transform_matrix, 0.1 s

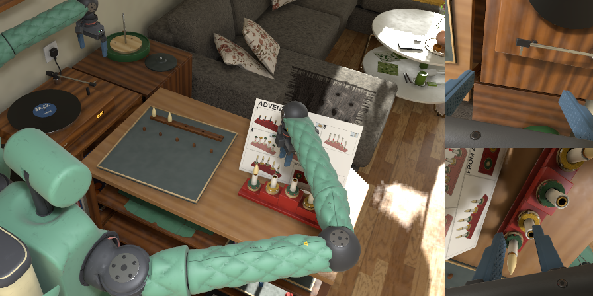R 785 -388 199, 0 0 -100, -71 -71 1, 36. L 860 544 290, 0 0 -100, 0 100 0, 110. Camera -398 -708 1361, 66 32 -69, 49 -87 6
right matrix: 0.705 -0.709 -0.005 0.785 -0.709 -0.705 -0.005 -0.388 0.000 0.007 -1.000 0.199; gripper: 0.036
left matrix: -1.000 0.000 -0.003 0.860 0.000 1.000 0.000 0.544 0.003 0.000 -1.000 0.290; gripper: 0.110

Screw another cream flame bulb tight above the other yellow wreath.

right matrix: 0.797 -0.603 -0.004 0.795 -0.603 -0.797 0.003 -0.334 -0.005 0.000 -1.000 0.190
left matrix: -1.000 -0.001 -0.002 0.859 -0.001 1.000 0.001 0.545 0.002 0.001 -1.000 0.290
